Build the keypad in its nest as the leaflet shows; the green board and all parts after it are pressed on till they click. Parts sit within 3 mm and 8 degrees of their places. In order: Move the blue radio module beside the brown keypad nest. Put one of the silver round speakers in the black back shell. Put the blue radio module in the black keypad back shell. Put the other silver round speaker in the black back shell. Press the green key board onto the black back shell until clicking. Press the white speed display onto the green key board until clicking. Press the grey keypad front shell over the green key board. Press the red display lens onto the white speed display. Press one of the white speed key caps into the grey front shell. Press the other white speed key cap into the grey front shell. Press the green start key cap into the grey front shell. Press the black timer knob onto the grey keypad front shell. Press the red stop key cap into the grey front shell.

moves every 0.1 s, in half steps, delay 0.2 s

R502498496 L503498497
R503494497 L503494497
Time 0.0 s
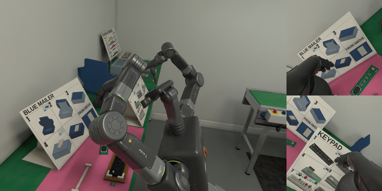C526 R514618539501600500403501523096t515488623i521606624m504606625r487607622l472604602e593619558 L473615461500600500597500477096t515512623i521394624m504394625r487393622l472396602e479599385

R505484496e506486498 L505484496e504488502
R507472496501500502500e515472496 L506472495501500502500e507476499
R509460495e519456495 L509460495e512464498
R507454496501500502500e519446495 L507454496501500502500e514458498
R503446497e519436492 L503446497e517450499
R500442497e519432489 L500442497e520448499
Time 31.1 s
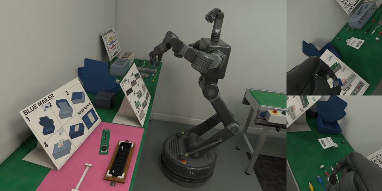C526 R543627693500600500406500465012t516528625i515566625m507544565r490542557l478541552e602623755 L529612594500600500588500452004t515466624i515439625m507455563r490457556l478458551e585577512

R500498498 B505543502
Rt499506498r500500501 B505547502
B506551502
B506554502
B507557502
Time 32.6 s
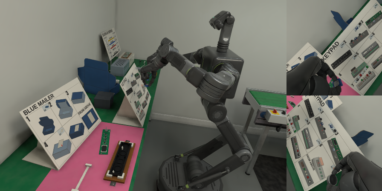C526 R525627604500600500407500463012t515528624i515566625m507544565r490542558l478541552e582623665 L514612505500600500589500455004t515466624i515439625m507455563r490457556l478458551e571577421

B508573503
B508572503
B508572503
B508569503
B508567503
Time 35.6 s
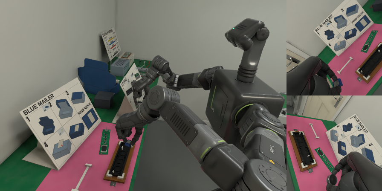C526 R505630487500600500413500451012t515528624i515566625m507544565r490542558l478541552e560626555 L494618391500600500592500460004t515466624i515439625m507455563r490457556l478458551e557580314

R486548444500462500500 L464600490500492504500
R484548442500464502500t501508498i501492498 L466594492500492504500e484530508
R482548440500464502500t501509498i501491498m500501499r500501499 L466592494498494502500
R482550436500464502500t501511497i502489497r500501498l500501499 L464590494498494502500
R480548432500464500500t501512497i502488497m500501498 L464590494500494504500
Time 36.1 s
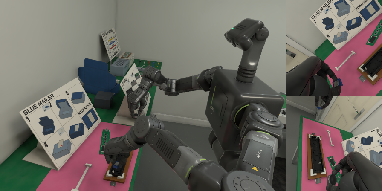C526 R501644472500600501435501424012t515528624i515566625m507544565r490542558l478541552e555633546 L484646389499600499594501466004t515466624i515439625m507455563r490457556l478458551e552589316

R478552428500464500500t501513496i502487496 L472592498500494504500
R472554424500464502500t501514496i502486496 L482592500500496502500
R470556424498464502500 L490582502
R472554432498466502500 L494568500
R482558452500468500500 L500552500
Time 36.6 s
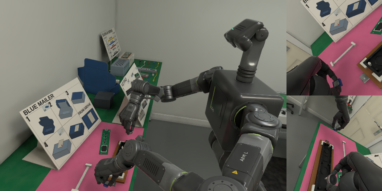C526 R493658454500600501462501408012t515528624i515565625m507545563r490543556l478542551e547637532 L477669389498600499595502470004t515466624i515439625m507455563r490457556l478458551e547599320

R490562472500472502500 L504538500
R496552492500478502500 L502524502
R500540500498484502500 L500516502
R502520504t501511497i502488497
Rt501507499i501493499 L502502500
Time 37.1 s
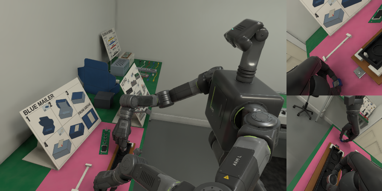C526 R490671446499600501483501401012t515528624i515565625m507545563r490543556l478542551e545640524 L477679389497600499595502470004t515466624i515439625m507455563r490457556l478458551e546604322

Rt501505499i501494499m500500501
R500498502r500500501l501499501
Rt500506499m500499502
R500502502r500499501
R498510502
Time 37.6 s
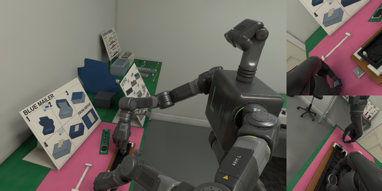C526 R490673447499600500484500401012t516528624i515566625m507545563r490543557l478541552e545641524 L477679389497600499595503470004t515466624i516439625m507455563r490457556l478458551e546604322

R498512502
R500506502502500500500
R502500502
hold
hold
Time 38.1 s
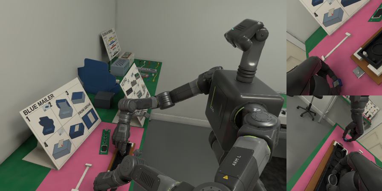C526 R490675447499600501484501401012t515528625i515566625m507544565r490542558l479541552e545641524 L477679389497600499595503470004t515466624i516439625m507455563r490457556l478458551e546604322

hold
R504498500498500500500
R504502500
R502506502
R500506502
hold
Rt501507498i501493498
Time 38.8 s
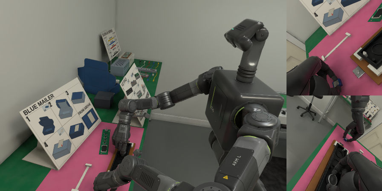C526 R490676447499600500484500401012t515528625i516566625m507544565r490542558l479541552e546641524 L477679389497600499595503470004t515466624i516439625m507455563r490457556l478458551e546604322

Rt501509498i501491498
Rt501510497i501490497m500501499r500501499
Rt501511497l500501499 L502498502
Ri501490497
Rm500500499r500500499
hold
Rt501506499i501494499 Lt501491497i502510497
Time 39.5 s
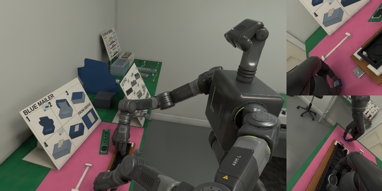C526 R490676447499600500484500401012t515528624i515565625m507545563r490543556l478542551e546641524 L477679389497600499595503470004t515466624i516439625m507455563r490457556l478458551e546604322

Rt500501500i500499500 Lt500498500i500502500
Rt500499500i500501500m500500501 Lt500501500i500499500
Rt500499500i500502500 Lt500501500i500499500
R502500502t500498500i500502500 Lt500502500i500498500
Rt500497500i500503500 Lt500503500i500498500
Rt500497500 Lt500509500i499492500m500500502r500502502l500501501
Rt500497500 Lt501514500i500490500m500503504r500501504l501503503
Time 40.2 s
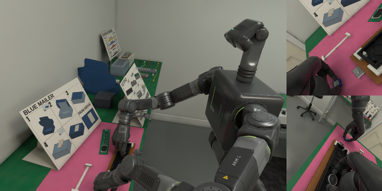C526 R490676447499600500484500401015t516526624i515567625m507545564r490543556l478542551e546641524 L477679389497600499595503470008t515468624i515436626m507455563r490457556l478458551e546604322

Rt500497500i500502500 L502498500t501514500i500493500m499501507r500503504l500502505
Lt501511500m499500506r500501506l500501503
Lt500507500m500499506r500501503l500500502
Lm500500504r500500502l501500502
R502494502 L500494500t500501500m500500502r500500502
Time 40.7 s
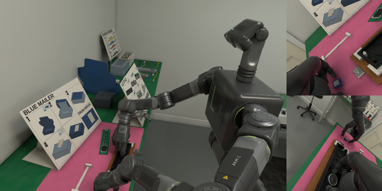C526 R490676447499600501484500401019t515523624i515569625m507545564r490543556l478542551e546642524 L477679389497600499595502470027t515484624i515427626m506456571r490460562l478461556e546604322

R500482500 L500482500m500500502l500500502
R500468500m500500501r500500501l500499501 L500472500500496500500t500497500m500500501r500500502l500500502
R502454504500502502500t500501500m500499505r500499502l500498504 L502472502500484500500t500495500r500500502
R506446518500508502500m500499507r500498506l500499503 L504482502500474500500l500500502
R512438540500518500500m499499507r500499504l501499505 L502488504500466500500
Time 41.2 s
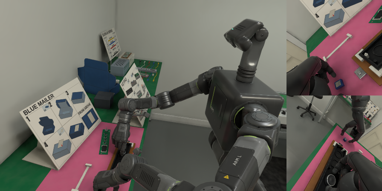C526 R490671447499600501484500401020t515523624i515570625m507545565r490542557l478541552e544640525 L477675388497600499597502474026t515483624i515427626m506457574r490460565l479461559e546602322

R520434560500526498500m499500505l501499504 L500494502502464500500
R526430574500534498500r500500502l501499504 L500496504502462500500
R528428580500538500500m500500502 L500498502500462500500
R528428582500538500500r500500502l500500502 L502498502500462500500
R526428580500538498500r500500502 L502498502500462500500
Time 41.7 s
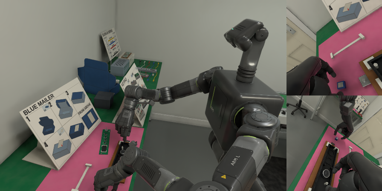C526 R494654461499600501461500408018t515523624i515571625m506544573r490541563l479539558e549636538 L477674388498600500600502505024t515480624i515427626m506457574r490460566l478461560e544605325

R528428582500538498500 L502498500500460500500
R528430576500538498500r500500502 L500498500500462500500
R526440568500538498500r500499501 L500498500500462498500
R520448556500538500500r500499501 L500498500500462498500
R518456546500538500500 L502498500500462500500
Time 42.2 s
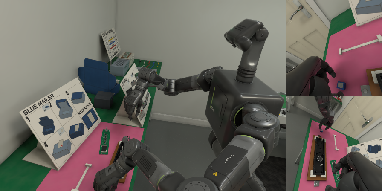C526 R501639479500600501436500424018t515523624i515571625m506543574r490541565l479539560e558628553 L476674389498600500594502534024t515480624i515427626m506457574r490460566l478461560e539608330

R516464538500538498500 L502498500500462500500
R514468532500538498500 L500498500500462500500
R510474528500536500500 L500498498500460498500
R508478520500528500500 L502498498500460498500
R506484514502520500500 L502496500500462500500
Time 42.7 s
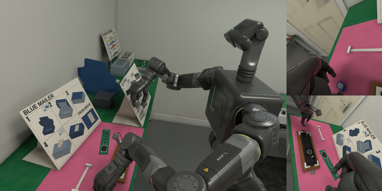C526 R505629490500600500413500452018t515523624i515571625m506543574r490540566l479539560e562623558 L476674388499600500575501566024t515480624i515427626m506457574r490460566l478461560e534611338

L502498500500462500500e482502528
R504496500500504500500 L500498498500462500500e478492530
L500498500500462500500e476484530
R502498500 L500496502502464500500e478482528
L502496500502470500500
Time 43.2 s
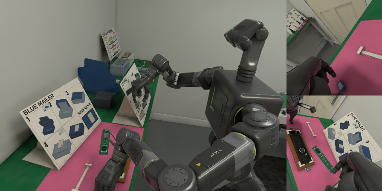C526 R505627492500600500408500460018t515523624i515571625m506543574r490540566l479539560e562621559 L476674389499600500549500587024t515480624i515427626m506457574r490460566l478461560e530611345

L502496498500480500500e490490514
L502500498500490498500
hold
R502498498 L502498500500500500500
hold
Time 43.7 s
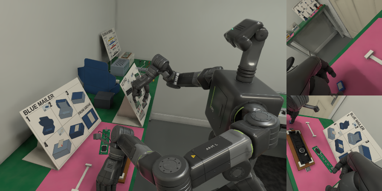C526 R505627492500600500408500460018t515523624i515571625m506543574r490540566l479539560e562621559 L476674389500600501535499594024t515480624i515427626m506457574r490460566l478461560e527609348

L502498498
hold
hold
R502498498
R502498496 L500496496
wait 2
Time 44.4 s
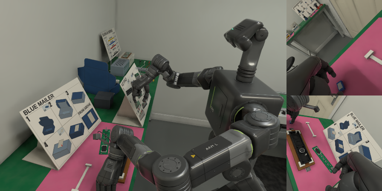C526 R505627492500600500408500460018t515523624i515571625m506543574r490540566l479539560e561621559 L476674389500600500535500594024t515480624i515427626m506457574r490460566l478461560e527609348

hold
L504510500
L508520502
L508526502
L506522500
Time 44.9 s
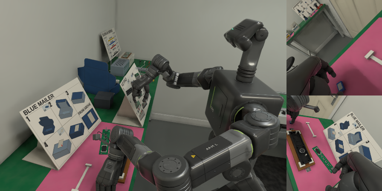C526 R505627492500600500408500460018t515523624i515571625m506543574r490540566l479539560e561622558 L477676389500600500535500594024t515480624i515427626m506457574r490460566l478461560e528609348

L504514498
L502504498
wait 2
Lt500495500i500506500
Lt500490500i500511500
Lt500489500i500506500
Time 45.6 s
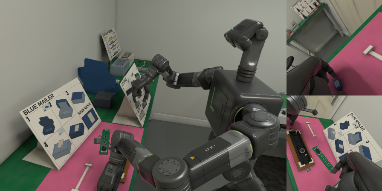C526 R505627492500600500408500460018t515523624i515571625m506543574r490540566l479539560e561622558 L477679388500600500535500594023t515480624i515427626m506457574r490460566l478461560e528611349

Lt500495500i500506499
Lt500502500i500502499
Lt500497499i501509498m500500499r500500499l501500499
Lt501488496i502514496m500500497r500500497l501500497
Lt501482495i502516495
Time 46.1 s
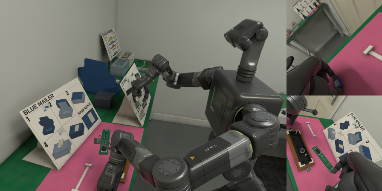C526 R505627492500600500408500460018t515523624i515571625m506543574r490540566l479539560e561622559 L477679388500600500535500594012t515473624i515437625m506457574r490460566l479461560e528611349

L502494498m500500497r500500497l501500497
L502488500m500500497r500500497l501500497
L502478500i503515495m500500497
L502468500m500500497r500500497l500500498
L502460500t502484495m500500497r500500497l500500498
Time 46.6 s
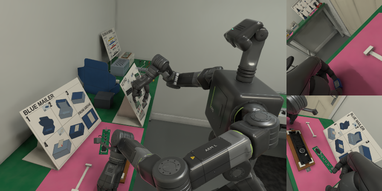C526 R505627492500600500408500460018t515523624i515571625m506543574r490540566l479539560e561622558 L477677389500600500535500594010t515472624i515438625m506456569r490460561l480461555e528610348

L502456500e494464496
L502462500m500500497r500499498l500499498e492462498
hold
L502494500
R502496498 Lm500499498r499499499l500499499
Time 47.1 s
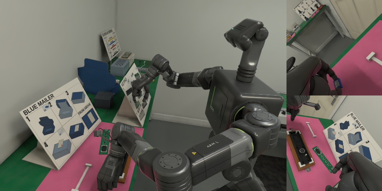C526 R505627492500600500408500460018t515523624i515571625m506543574r490540566l479539560e561622559 L477669389500600500535500594009t515471624i516438625m507456565r491459558l479460552e527604347

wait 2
Lr500499499l500499499
hold
L504498500
hold
L502498500
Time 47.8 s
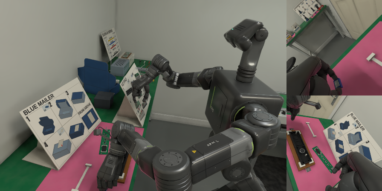C526 R505627491500600500408500460018t515523624i515571625m506543574r490540566l479539560e561622558 L477669389500600500535500594010t515471624i516438625m507455563r490458556l478458551e527603347

hold
hold
L512480526500498500500t503484495r500499500e488478518
L522460554500494500500e476454536
L532442580500490500500e466432558
L538440586500488500500e468426568
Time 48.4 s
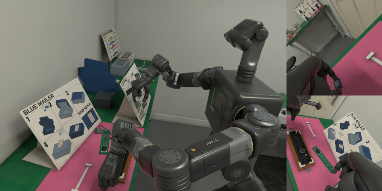C526 R505627491500600500408500460018t515523624i515571625m506543574r490540566l479539560e561621558 L479665394500600500533500594010t516471624i516438625m507455563r490457556l478458551e524599351

L540434592500488500500e472416578
L540438594500488500500e478416588
L532460598500486498500e482428606
L520488598500484498500e488456610
L500530588500482498500
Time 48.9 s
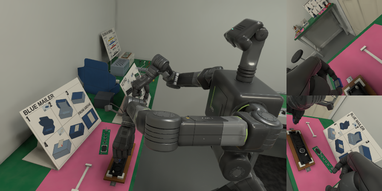C526 R505627492500600500408500460018t515523624i515571625m506543574r490540566l479539560e561621558 L489652417499600500523500597010t517471624i516438625m507455563r490457556l478458551e518580372

L488562572502484500500
L488584544502490500500
L494582524502494500500e500566538
L500568508e500560522
L502548500e502546504
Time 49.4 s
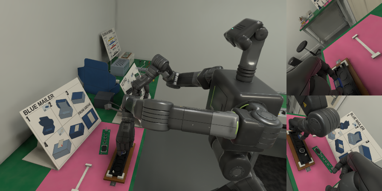C526 R505627492500600500408500460018t515523624i515571625m506543574r490540566l479539560e561621558 L487668433501600500511500599010t517471624i516438625m507455563r490457556l478458551e517589391

L500522498e502524498
Le500514502
hold
hold
hold
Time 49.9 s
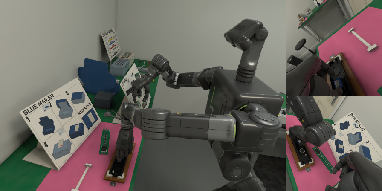C526 R505627492500600500408500460018t515523624i515571625m506543574r490540566l479539560e561622558 L487673433500600500511500599010t517471624i516438625m507455563r490457556l478458551e518596392

hold
L502498496
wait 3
L504504496500504500500
L504510496500508500500
L504508496
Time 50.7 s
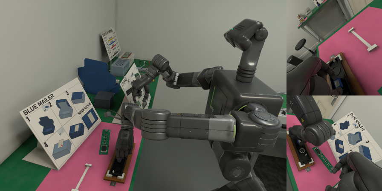C526 R505627492500600500408500460018t515523624i515571625m506543574r490540566l479539560e561621558 L488673433500600500513500599010t517471624i516438625m507455563r490457556l478458551e518596391

hold
L502498498
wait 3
L500498500
L500502500
L502504500
L504504498500502502500
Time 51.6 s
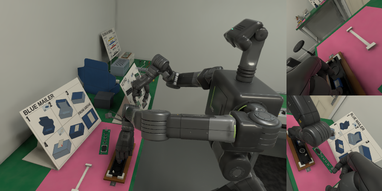C526 R505627492500600500408500460018t515523624i515571625m506543574r490540566l479539560e561622558 L487675433500600500515500599010t517471624i516438625m507455563r490457556l478458551e518596391

hold
L502498498
hold
hold
Lt501492498i501508498
Lt500501500i500501500
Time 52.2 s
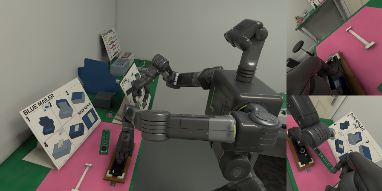C526 R505627492500600500408500460018t515523624i515571625m506543574r490540566l479539560e561622558 L488675433500600500516500599010t517471624i516438625m507455563r490457556l478458551e518597391

Li500499500
Lt500501500i500499500
Lt500501500i500498500
hold
Lt500501500
